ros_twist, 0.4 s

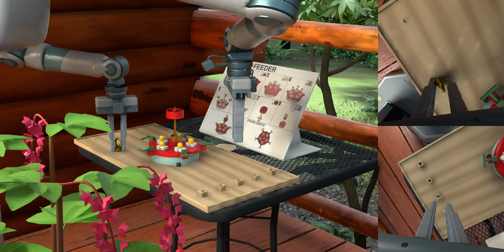R 449 -461 879, 1 0 -100, 85 52 0, 22. L 514 -8 756, -1 0 -100, 72 -70 0, 23. Camera -816 -1031 1292, 84 48 -27, 50 -87 0

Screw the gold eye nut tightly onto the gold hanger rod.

right_twist: {linear: {x: 0.000, y: 0.000, z: 0.000}, angular: {x: 0.00, y: 0.00, z: 0.00}}
right_gripper: {position: 0.022}
left_twist: {linear: {x: 0.016, y: -0.067, z: 0.150}, angular: {x: 0.00, y: 0.00, z: 0.20}}
left_gripper: {position: 0.014}
